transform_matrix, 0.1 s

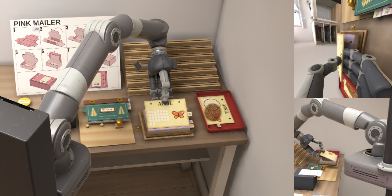R 591 -170 84, -69 -45 -56, 47 31 -83, 0, tips 0 -16 175, 30 7 178, 0 7 178, -30 7 178. Base. Camera -728 -589 1363, 69 26 -68, 40 -91 6
matrix: -0.547 0.469 -0.694 0.591 0.837 0.308 -0.452 -0.170 0.001 -0.828 -0.561 0.084; gripper: 0.000; thumb: 0.000 -0.016 0.175; index: 0.030 0.007 0.178; middle: 0.000 0.007 0.178; ring: -0.030 0.007 0.178
base: 0.000 0.000 0.000

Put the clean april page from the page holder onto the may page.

matrix: -0.547 0.470 -0.693 0.591 0.837 0.308 -0.452 -0.170 0.001 -0.827 -0.562 0.081; thumb: 0.000 -0.009 0.173; index: 0.030 0.005 0.177; middle: 0.000 0.005 0.177; ring: -0.030 0.004 0.176
